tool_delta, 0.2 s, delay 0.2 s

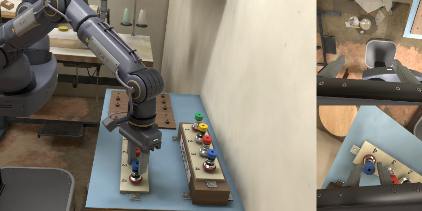R 2 533 695, 0 100 0, -65 0 76, 36. L -201 327 1464, 0 100 0, 9 0 -100, 110. Base. Camera 1451, 5 46 89, 99 -11 0

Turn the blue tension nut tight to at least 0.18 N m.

R499500499500500401500 L500500500500500500500
